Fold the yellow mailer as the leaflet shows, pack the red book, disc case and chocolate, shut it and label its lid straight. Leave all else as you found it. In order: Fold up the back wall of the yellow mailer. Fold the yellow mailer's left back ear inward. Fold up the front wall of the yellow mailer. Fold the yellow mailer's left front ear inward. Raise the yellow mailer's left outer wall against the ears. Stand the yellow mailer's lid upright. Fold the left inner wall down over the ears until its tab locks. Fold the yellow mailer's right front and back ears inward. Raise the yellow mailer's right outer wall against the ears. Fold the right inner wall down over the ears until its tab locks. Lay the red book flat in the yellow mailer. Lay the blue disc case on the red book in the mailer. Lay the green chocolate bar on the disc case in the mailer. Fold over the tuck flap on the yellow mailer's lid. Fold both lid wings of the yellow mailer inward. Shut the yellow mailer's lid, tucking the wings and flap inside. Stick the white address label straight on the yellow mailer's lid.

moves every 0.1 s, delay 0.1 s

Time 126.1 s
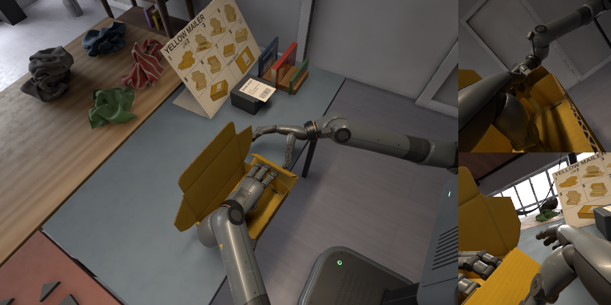C556 R511682366434546441428480566096t516478617i530617617m506618618r481618615e643669345 L504686336528586543451551429096t516535609i530382616m506380616r481381613e511652219

L500508499506500494500
R496504497500502500500
Rt503500500 L501510500
hold
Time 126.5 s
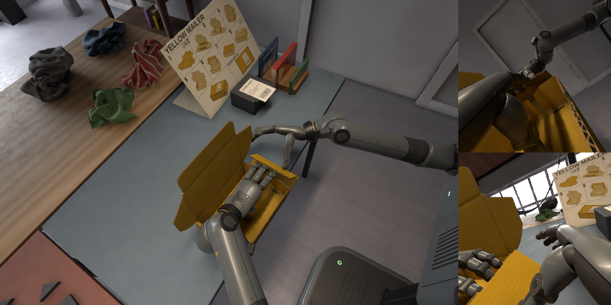C556 R510682365434547441428481567096t517475616i530617617m506618618r481618615e642670344 L504685335531583547454556431096t515535609i531381616m506380616r481381613e513654218

R498503498t503501500
R498502499
R503497506 Lt501503498
R509492513 L502510501503501497500
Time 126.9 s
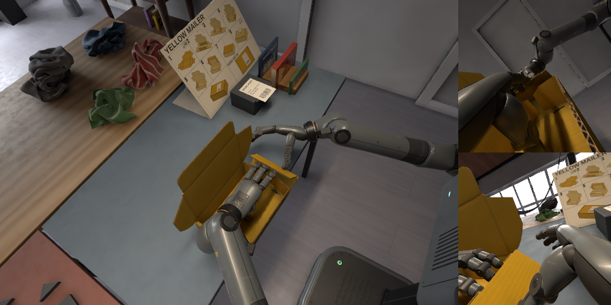C556 R511681366434547441428481567096t518477617i530617617m506618618r481618615e643670344 L504685335531583547454556432096t515535609i531381616m506380616r481381613e513654218

R512495516500500502500 L503513503497501501500e497499503
R510502515500498504500 L505516506491501505500t502503499e491493505
R509512513501497506500t500498499 L504517506490500507500
R507519511501497506500t499498499 L504517505490500507500
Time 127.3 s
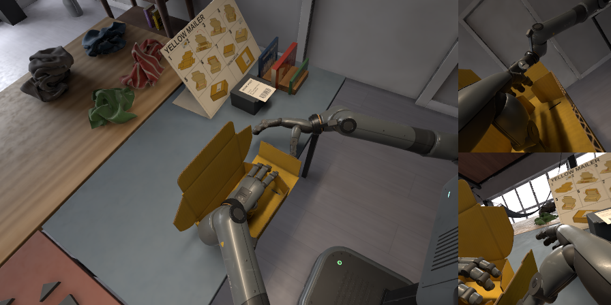C556 R516680372433544440428477565096t519478617i530617617m506618618r481618615e648667349 L505688336525590537449544426096t516535608i531381616m506380616r481381613e510651220

R503523505501497505500 L504517504489500506500t501504498
R498521499501498504500t498499500e494503499 L504518503489500506500i499505502
R497514498500499503500e494503498 L502516501492500504500i499509504r501510505
Re498501499 Lt499504497i499514507
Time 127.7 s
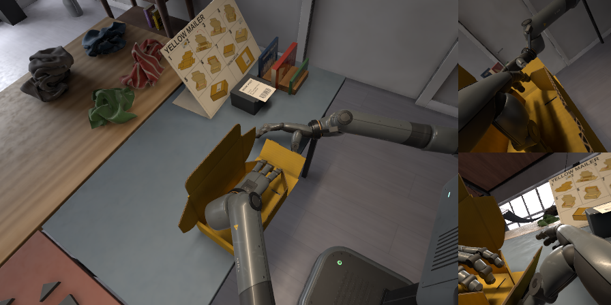C556 R517689373431539439427471562096t518477617i530617617m506618618r481618615e648665353 L506690338515596524445529421096t517535608i532371609m506380616r480369607e506648223

Li498516509r501513508
R498501500 Li498518510r502515508
L498514497t498504498i498520511r502517509
R498501501 Li498522511r502519509
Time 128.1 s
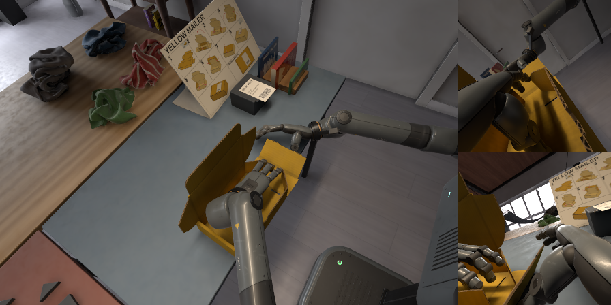C556 R517689373431539439428470562096t517476617i530617617m506618618r481618615e648665353 L506690339516596525446529421096t517536607i532372610m506380616r480371607e506648224

Li497523511r502520510
Li497524511r502522510
Li497525511r502523510
Lt498505497i497526510r502524510
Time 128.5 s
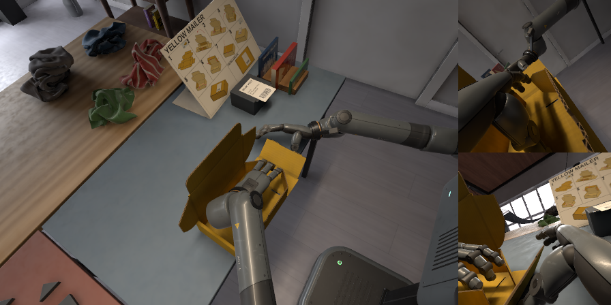C556 R517689373431539439428470562096t517476617i530617617m506618618r481618615e648665353 L507690339516595526446530422096t516535608i531375612m506380616r480374610e506648224

Li497526510r502524510
Li497527510r502525509
Lt499506495r502525509
R499500503500498499500t500503501i499495503m500496502r500496503 L495517493494500501500t499507495i497527509
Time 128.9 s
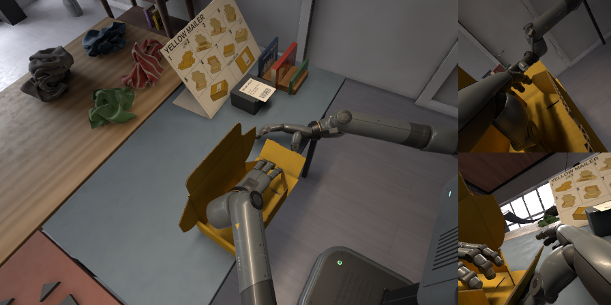C556 R517689373431539439428470562096t517476617i530617617m506618618r481618615e648665353 L507689340516595527446532422096t516534609i531378614m506380616r480377611e506648224

R506496511499493498500t500509504i499489506m500490505r501490506 L494511491499499497500i497527509r502525509
R512488518499488497500t500511506i499487507m500488506r501487505 L492504489505499494500
R509474512502488495500i499487505m500488504r501486503 L492496490507500493500i498521506
R505463504505491492500t500503502i499494502m500490502r500495501 L491490490507500493500i499514504
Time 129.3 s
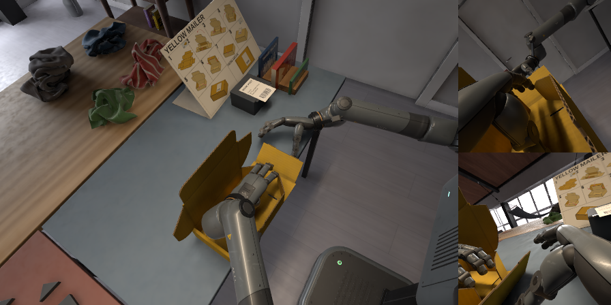C556 R521685378441541431420473553096t517484621i529606623m506608624r482607620e647663357 L505687337523590536449543426096t515534610i529394620m506380616r482392618e509650221

R507462498507497489500t500498499m500496501r500495500 L488491488505500495500i500504501r500504500
R510467495509502487500t499502501i500498500m500497500 L488496487502500498500t501498501i501486496r499488496
R509480494510504488500t499504501r500497500 L494503492t501495504i502480494r498481494
R506491495509505489500 L499508498500500500500t501494504i502482494
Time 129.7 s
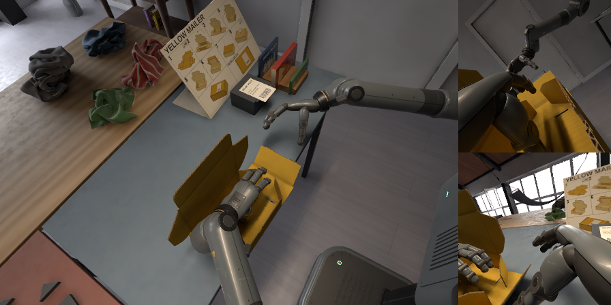C556 R525671377451559435414481548096t517487622i528600625m506601625r483600621e654650371 L501685332528586542452551429096t516534610i529395621m506380616r482394618e511651217

R503496496509506489500t500503501 L499510501t501495504i501490496r499490496
R502498495510506489500t500504501 L501511502t501496503
R501502492511507488500 L508511507t500495503
R500506489511508487500 L514511513t500493503
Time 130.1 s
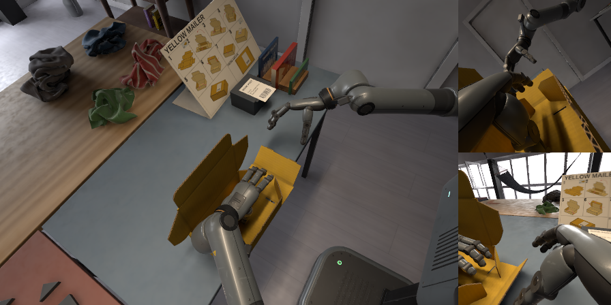C556 R527669375458575449416488553091t517492623i528599625m506600625r483600621e657647372 L501686333527587541451549428096t517532612i530382616m506380616r481381613e511651217

R499506488512509487500 L518509518t500492504
R500507488512509488500 L519508520t501491505e505508511
R501507488511509488500 L520507520t502491506e505507511
R501506489510508489500 L519507517t502492505
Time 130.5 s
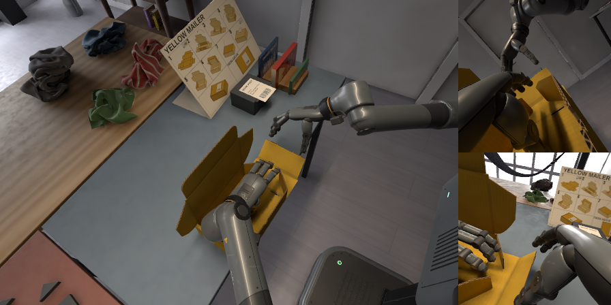C556 R528673370468590469422494563089t517494624i528599625m506600625r483600621e652652370 L507687340526588540451547427096t515532611i530381616m506380616r481381613e510651221

R500503494506504493500 L512507510t503493505
R499502499 L506507504t503494504
Lt503495504
Lt504495504
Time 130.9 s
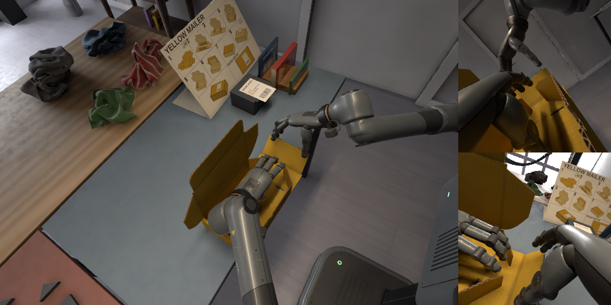C556 R528674367474594478425495566089t517494624i528599625m506600625r483600621e647655370 L510687343526588540450547427096t515532611i530381616m506380616r481381613e510652223

Lt504495503
hold
R499500502
Lt505495504
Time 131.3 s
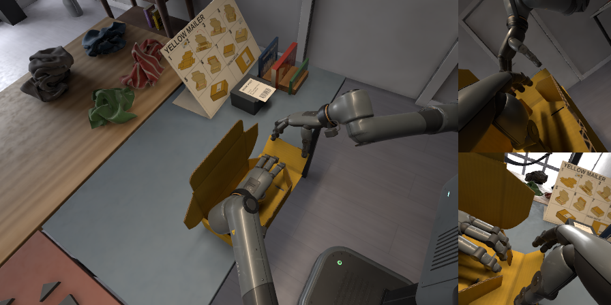C556 R528674368474594478425495566089t517494624i528599625m506600625r483600621e647654370 L510687343526588540450548428096t515533610i530381616m506380616r481381613e510652224

L503507501
Lt505496504
hold
Lt505497503
Re498507493
Re495518480
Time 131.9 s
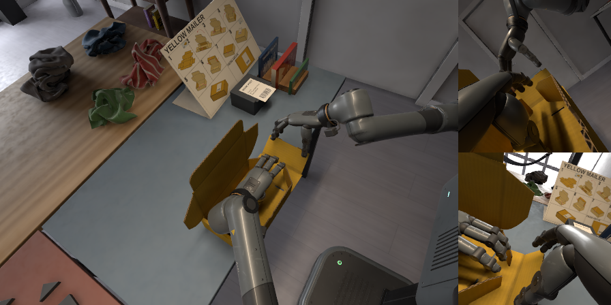C556 R528674368474594478425495566089t517494624i528599625m506600625r483600621e647654370 L510687343526588540450548428096t516534611i530381616m506380616r481381613e510652224

Re492523472
Re490523469
Re488522467
Re487519466
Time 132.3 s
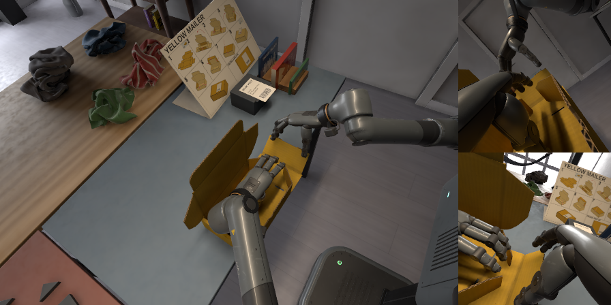C556 R528674368474594477425495566089t517494624i528599625m506600625r483600621e644663360 L510687343526588540450548428096t516533611i530381616m506380616r481381613e510652224

Re486517466
R499501501e484515466
Re487510474
R500501501
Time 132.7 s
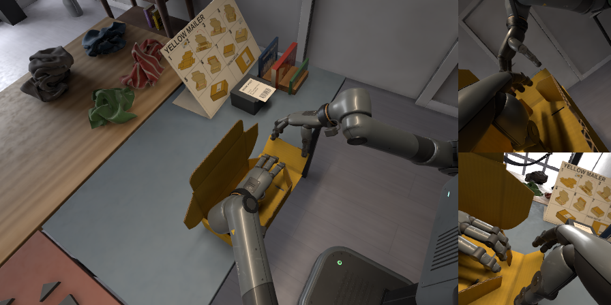C556 R528674368474594477425495566089t517494624i528599625m506600625r483600621e638671344 L510687343526588540450548428096t516533611i530381616m506380616r481381613e510652224

hold
hold
hold
hold
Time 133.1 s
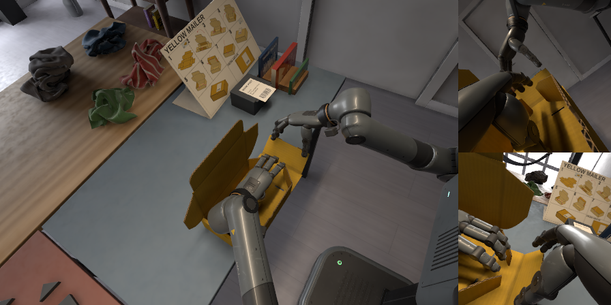C556 R528674368474594478425495566089t517494624i528599625m506600625r483600621e636672341 L510687343526588540450547428096t516533611i530381616m506380616r481381613e510652224

L501499499503499496500
R498500500 L498492495503498496500t505496503
R490501494 L488492483t503497502
R483502487501499500500 L480497473t499498501
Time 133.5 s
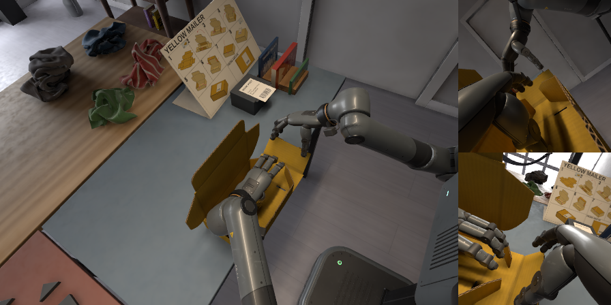C556 R528674368474594477425495566089t517494624i528599625m506600625r483600621e636672342 L509684341528587541452550428096t520530613i530381616m506380616r481381613e510652222

R485503487 L485505480t497498501
R491504491500499500500 L495511493t497498501
R495505495 L500512501
R496508495 L501515501t498498501
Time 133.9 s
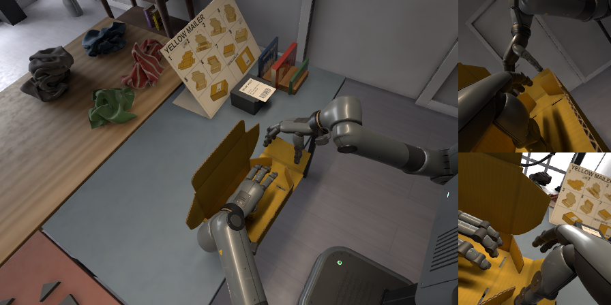C556 R522675363475594478424495565089t517494624i528599625m506600625r483600621e632672341 L504686334528586543453551428096t519529614i530381616m506380616r481381613e512652217

R495518496 Lt497498501
R494528496500499501500 L499514500
R492526493495499505500
R490517490489499508500
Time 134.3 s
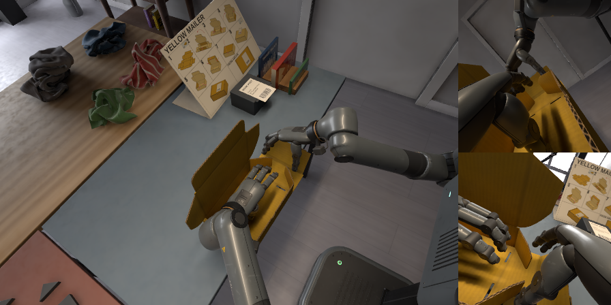C556 R521682361474594478424494564089t517494624i528599625m506600625r483600621e634673339 L505686334526588540452548427096t518529614i530381616m506380616r481381613e511651217

R488511489486499509500 Lt497500500
R488508489487500508500 Lt497501499
R490504489e500501495
R491502490498500501500t501500500e500500502 Lt496502499
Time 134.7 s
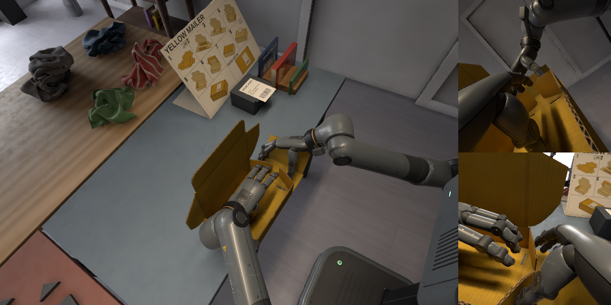C556 R516687354463584460424497565089t516494624i528599625m506600625r483600621e636673334 L505687335526588540452547426096t517529613i530381616m506380616r481381613e511651217

R492501491e500500504 Lt496502498
R492502491500500500500e500500504 Lt496503498
Re500500502 Lt496503498
R496501497500500500500t502499500 Lt497503498
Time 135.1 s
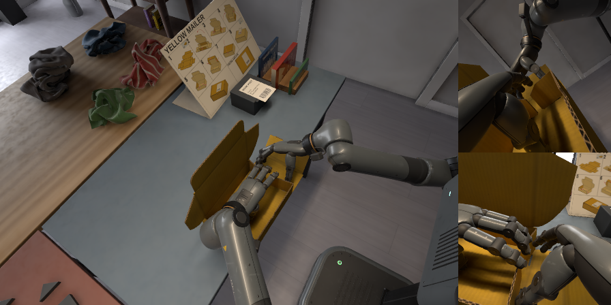C556 R514688351462583460424497565089t516494624i528600625m506600625r483600621e636673335 L505687335526588540452548426096t516532611i530381616m506380616r481381613e511651217

hold
hold
Lt498502499
L498512499502501498500
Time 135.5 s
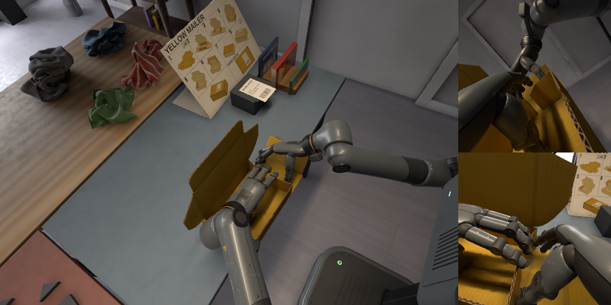C556 R514688351462583460424496565089t516495624i528600625m506600625r483600621e636673335 L505687335526588540452548426096t515533611i530381616m506380616r481381613e511651217

R497501498t502498500 L499514501498501501500
Rt503498500 L500517502495501503500t499503498
R497501497500501500500i500498501 L501518503493501504500
R498501497 L501518503492501505500t499504497
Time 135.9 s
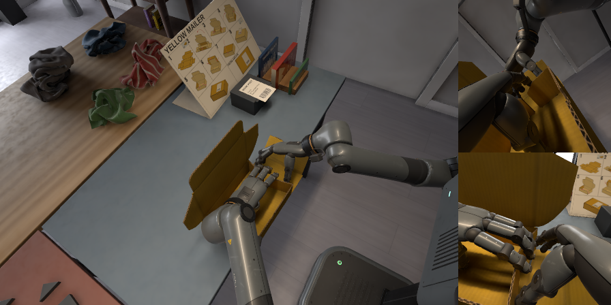C556 R514688350461583460424496565089t516495624i528600625m506600625r483600621e636673335 L505689335520593532450538422096t515532611i530381616m506380616r481381613e509650218

R498501497 L501517502492501505500
L501515502494501504500t499503498e495496508
Rt502498499i500499500 L501511501498501501500
Lt499503499
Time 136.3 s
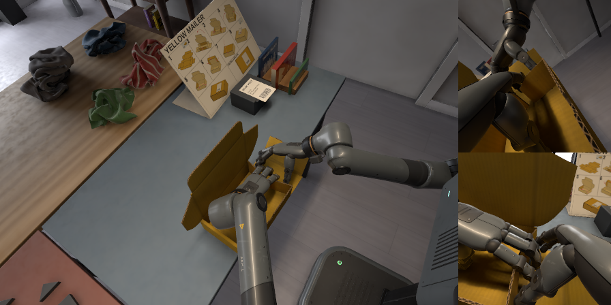C556 R514688350461583460425496566088t517494624i528599625m506600625r483600621e636673334 L506693336511598518447521418096t516535609i531381615m506380616r481380613e505646223

hold
hold
R512490514502498499500t501494499i500502500m500504500r500504500
R524480529502496499500t501488496i501510497m500509499r499509499 L500508500
